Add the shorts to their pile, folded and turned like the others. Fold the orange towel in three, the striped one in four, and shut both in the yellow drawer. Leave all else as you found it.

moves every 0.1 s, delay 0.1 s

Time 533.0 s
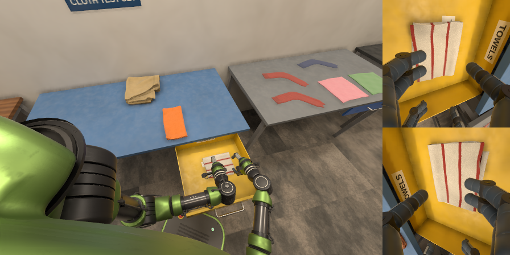C555 R563708325481586547522551416049t500466645i512533646m488533646e551657202 L532704318499588547478454586055t500537645i512465647m488465646e452659256 E520555

R486491501503501499500 L487478506497500500500t500502500i500498500m500497500
R486491501503501499500 L487478508497499499500i500498500m500498500
R485492502503501499500 L486478508497500499500t500502500i500498500m500498500
R484493501503501499500 L485479509497500500500i500498500
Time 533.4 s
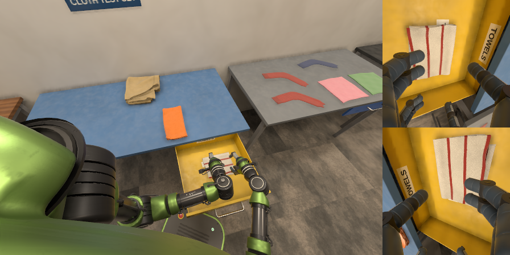C555 R559705325482585550521553418049t500466645i512533646m488533646e552657200 L528697320499590544478457588059t500539645i512463647m488462646e450659255 E520555

R483494502503501499500 L485480510497500500500t500502500i500498500m500498500
R482494502503501499500 L484482511497500500500t500502500i500498500
R482494503504501499500 L484484512497500499500t500502500i500497500m500497500
R481495504504500499500 L483486513497499499500t500502500i500498500m500498500
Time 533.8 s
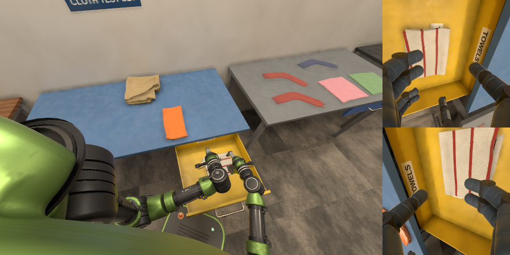C555 R554703326484583553521555419049t500466645i512533646m488533646e553656198 L523691323499592540478461589063t500541645i512461646m488461646e447659254 E520555

R480495504504500500500 L482487514497499500500t500502500i500498500m500497500
R479495504504500500500 L480488516496499500500t500502500m500498500
R479495504504500500500 L480488517496500500500t500502500i500498500m500498500
R478495505504500500500 L479488519496500500500i500498500
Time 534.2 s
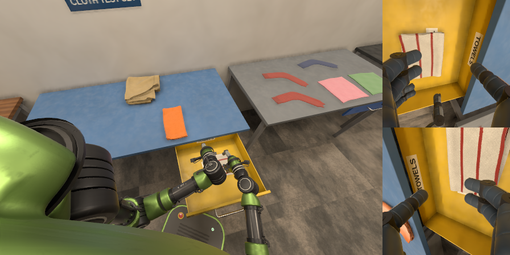C555 R548702328484581556521559422049t500466645i512533646m488533646e556656197 L517687328500593536477465591067t500543645i512459646m488458646e447659253 E520555

R478496505505500500500 L478488521496500500500t500502500i500497500m500498500
R477496506505500500500 L477489522496500500500t500502500
R477496506505500500500 L476490524496500500500t500503500i500497500m500497500
R477496506505499501500 L476490525496499500500i500498500m500498500
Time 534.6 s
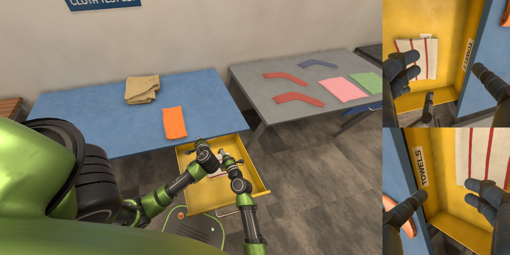C555 R541701330485578560521562425049t500466645i512533646m488533646e558656197 L510684335500595531477470593071t500545645i512456646m488457646e447659252 E520555

R477496506505499501500 L476491526496499500500t500502500i500498500m500498500
R477497506506500501500 L475491527496499500500
R477497507506500501500 L475492527496500501500t500502500i500498500m500498500
R477498507506500501500 L476493528496500501500m500498500
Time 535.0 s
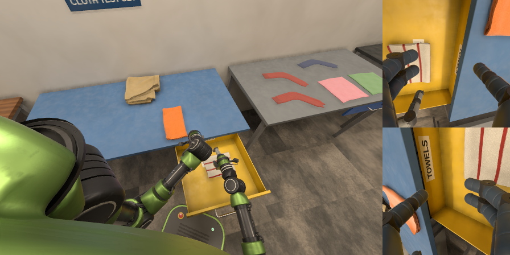C555 R534700332484574565521567428049t500466645i512533646m488533646e560657199 L502681344500597526476475594075t500547645i512454647m488455646e450659254 E520555

R477498507505499501500 L476494528496500500500t500503500i500497500m500497500
R477499507505500501500 L477495528496499500500t500502500i500498500
R477499507505500502500 L478496529496499500500t500502500i500498500m500497500
R477500507506500502500 L479497528496500500500m500498500
